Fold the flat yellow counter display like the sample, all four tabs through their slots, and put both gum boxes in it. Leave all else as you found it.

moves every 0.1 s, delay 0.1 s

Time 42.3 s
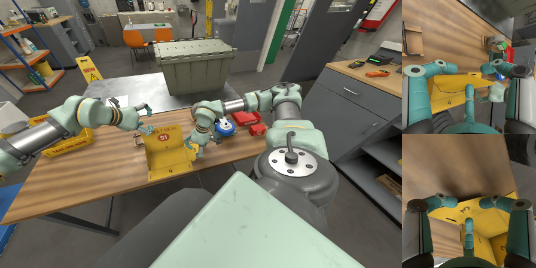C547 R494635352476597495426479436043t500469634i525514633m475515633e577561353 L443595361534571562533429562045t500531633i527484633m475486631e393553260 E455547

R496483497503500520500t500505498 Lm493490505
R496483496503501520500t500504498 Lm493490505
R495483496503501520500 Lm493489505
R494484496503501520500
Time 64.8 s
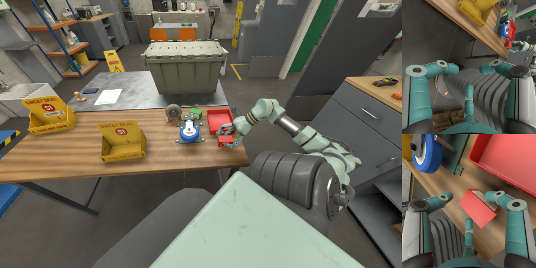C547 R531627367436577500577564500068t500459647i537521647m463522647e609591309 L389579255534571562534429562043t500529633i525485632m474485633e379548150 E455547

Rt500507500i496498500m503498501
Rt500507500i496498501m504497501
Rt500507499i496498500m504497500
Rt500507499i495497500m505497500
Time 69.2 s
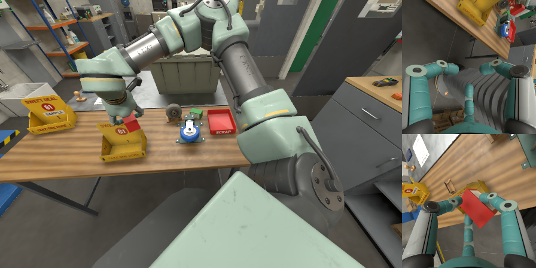C547 R428580352471582550545557432041t500477647i528515649m472515649e507511350 L389579255534570562534429562043t500529633i525485632m474485633e380548150 E455547

R451543493503512503500
R452542493504512503500
R456539496503510503500
R462537499503508503500
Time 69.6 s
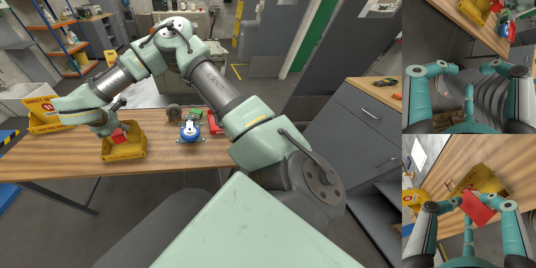C547 R411595350476579556533561428041t500477647i528515649m472515649e485522343 L389579255534571562534429562043t500529633i525485632m474485633e381548150 E455547

R470532505502506503500
R479526509502504502500
R487518510
R494512509
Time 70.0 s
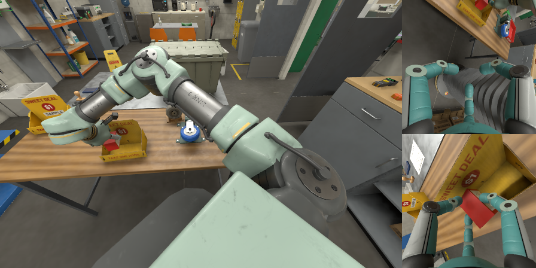C547 R399607351479577560525564427041t500477647i528515649m472515649e474533337 L389579255534570562534429562043t500529633i525485632m474485633e381548150 E455547

R498506506
hold
hold
hold
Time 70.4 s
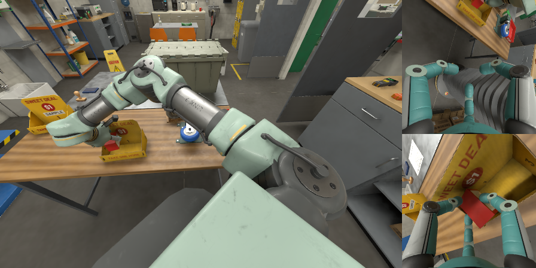C547 R397610354480577561525564428041t500477647i528515649m472515649e472537336 L389579255534570562534429562043t500529633i525485632m474485633e381548150 E455547

hold
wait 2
R502498501
R503498501
hold
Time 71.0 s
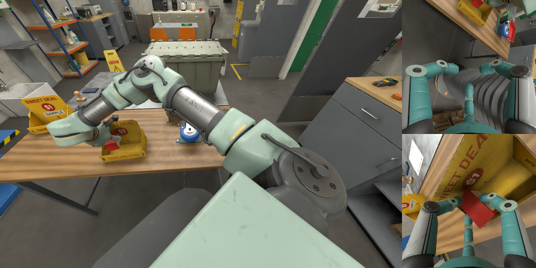C547 R397610354479577561525564428041t500477647i528515649m472515649e472537336 L389579255534570562534429562043t500529633i525485632m474485633e381548150 E455547

hold
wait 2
R501501500
R500504500
R499509500
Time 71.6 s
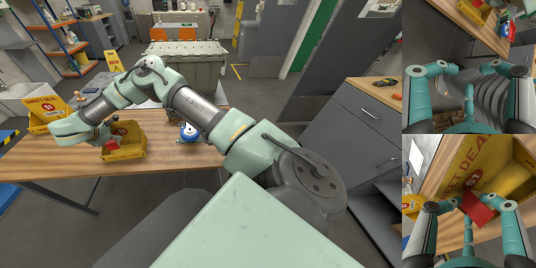C547 R397610354479577561525564428041t500477647i528515649m472515649e472537336 L389579255534570562534429562043t500529633i525485632m474485633e381548150 E455547

R499514501
R500520501
R500525501
R501526500
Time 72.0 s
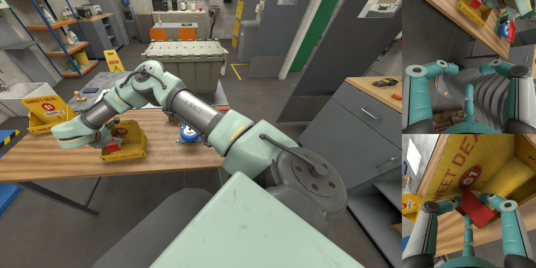C547 R397616354480577561525564428041t500477647i528515649m472515649e471542336 L389579255534570562534429562043t500529633i525485632m474485633e381548150 E455547

R501524500
R501519500
R501514500
R502509499
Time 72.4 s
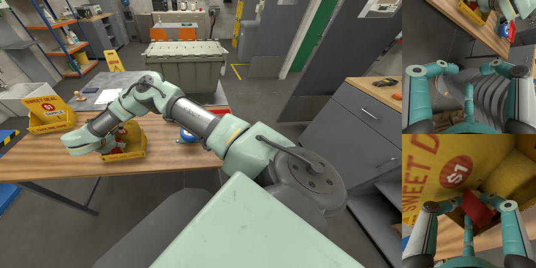C547 R396623355480577561525564428041t500477647i528515649m472515649e470547335 L389579255534570562534429562043t500529633i525485632m474485633e381548150 E455547

R502505499
hold
hold
hold
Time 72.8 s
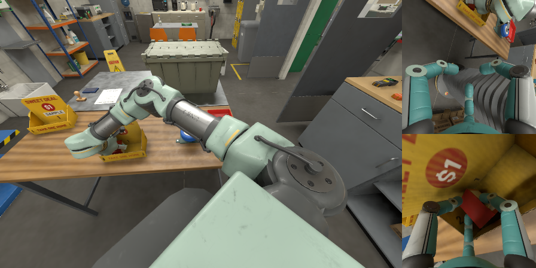C547 R396626354479577561525564428041t500477647i528515649m472515649e470549335 L389579255534570562534429562043t500529633i525485632m474485633e381548150 E455547

Ri504502500m496502500
Ri505503500m495503500
hold
R502499500
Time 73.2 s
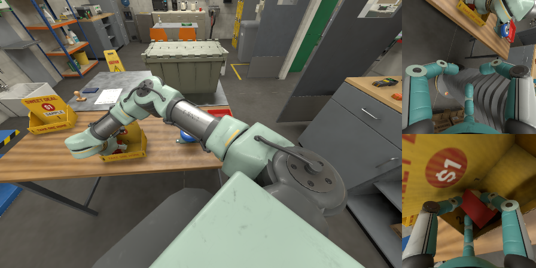C547 R396626355479577561525564428045t500477647i531516649m469516649e470549335 L389579255534570562534429562043t500529633i525485632m474485633e381548150 E455547

Ri501501499m499501499
Ri501501499m499501499
Ri500501499
Ri500501499m500501499
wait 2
R502495499
R502491498
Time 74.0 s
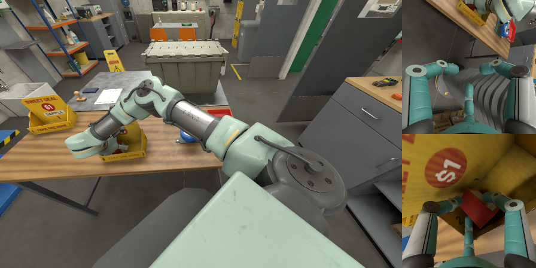C547 R396626355479577561525564428049t500477647i533519647m467519647e470549335 L389579255534570562534429562043t500529633i525485632m474485633e381548150 E455547

R503483496
R504475492
R507464487500499500500
R510455482
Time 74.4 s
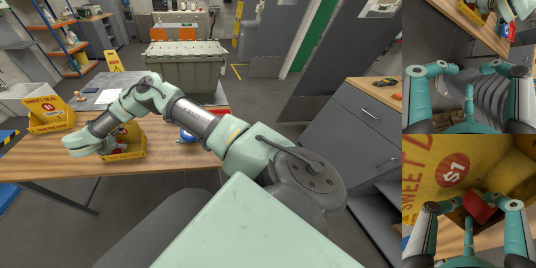C547 R397622353479577561525564428049t500477647i533519647m467519647e470546335 L389579255534570562534429562043t500529633i525485632m474485633e381548150 E455547

R517449477499497500500
R523446475499496500500e515453504
R532446476498494499500e523451508
R538448479498492499500
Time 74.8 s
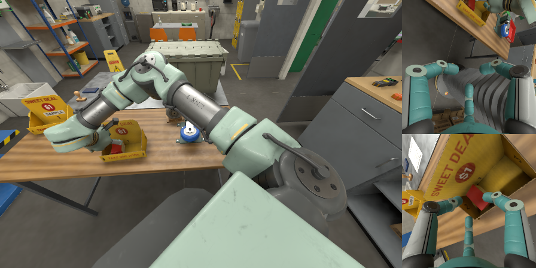C547 R401607347477577560527564428049t500477647i533519647m467519647e474533337 L389579255534570562534429562043t500529633i525485632m474485633e381548150 E455547

R546452486498490498500
R551458494498489498500
R555466506498488498500
R558474517498488499500
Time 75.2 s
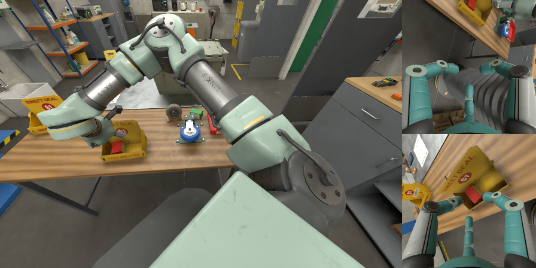C547 R414591341472578556535562430049t500477647i533519647m467519647e486517342 L389579255534570562534429562043t500529633i525485632m474485633e381548150 E455547

R559483528498489499500
R559490536499489499500
R558495541499489499500e581506526
R557497543499489500500e584510521
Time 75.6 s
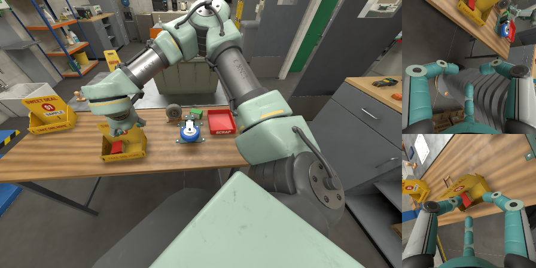C547 R433584348466580550545561434049t500477647i533519647m467519647e510513352 L389579255534570562534429562043t500529633i525485632m474485633e380548150 E455547

R557498544499490500500
R557498544499490500500
R557500545500490500500
R555501546500489500500
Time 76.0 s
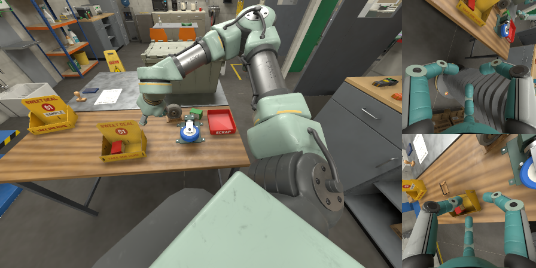C547 R453584364460580544554560441049t500477647i533519647m467519647e546519358 L389579255534570562534429562043t500529633i525485632m474485633e380548149 E455547

R552505548500489501500
R548509550500489501500
R544515553501490501500
R540519555501490501500
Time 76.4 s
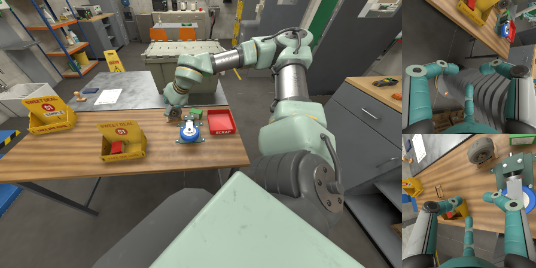C547 R470586380454580538561560448049t500477647i533519647m467519647e569531356 L389579255534570562534429562043t500529633i525485632m474485633e380548149 E455547

R536523556502490501500
R535524556502489501500
R534525556502489501500
R533524555502490502500
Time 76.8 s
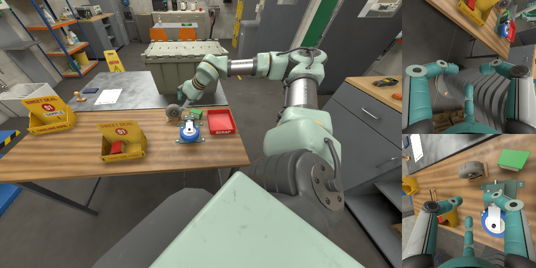C547 R480593396449579534565561455049t500477647i533519647m467519647e577537353 L389579255534571562534429562043t500529633i525485632m474485633e380548150 E455547

R531525553502490502500
R528525549502491502500
R523527542502492501500
R516528534502494501500
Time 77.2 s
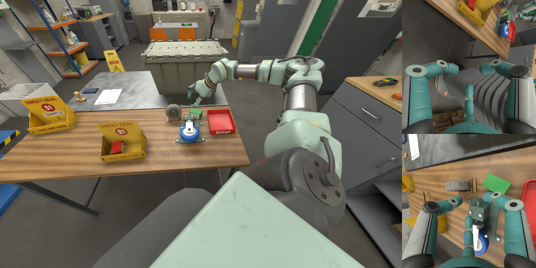C547 R491602414444578529569563463049t500477647i533519647m467519647e578543353 L389579255534571562534429562043t500529633i525485632m474485633e380548149 E455547

R509529523501496501500
R503527513
R500521506
R499514501
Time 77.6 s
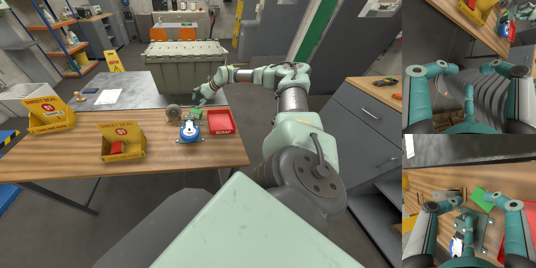C547 R495613424441577526570564468049t500477647i533519647m467519647e572548356 L389579255534571562534429562043t500529633i525485632m474485633e380548149 E455547

R499506500501500500500
hold
hold
hold
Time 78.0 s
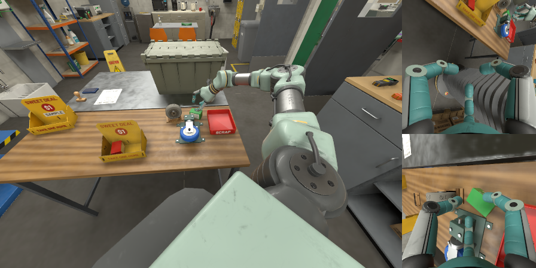C547 R494616425441577527570564468049t500477647i533519647m467519647e571549356 L389579255534571562534429562043t500529633i525485632m474485633e380548149 E455547

hold
hold
R500498498
R499498497
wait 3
